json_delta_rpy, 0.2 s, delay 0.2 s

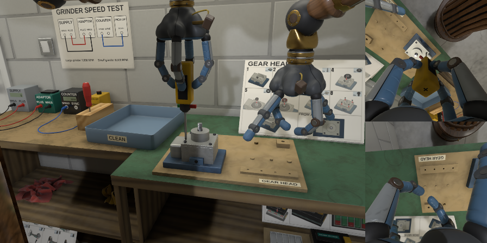R 582 -317 984, 0 0 -100, 64 77 0, 19, tips 0 -19 163, 146 0 157, 0 19 163, -146 0 157. L 494 -48 1121, 0 0 -100, -99 -17 0, 35, tips 0 27 178, 27 0 178, 0 -28 177, -28 0 178. Base. Camera -123 -333 1251, 85 41 -33, 42 -91 -4

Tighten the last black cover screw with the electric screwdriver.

{"left": {"grip": 0.11}}
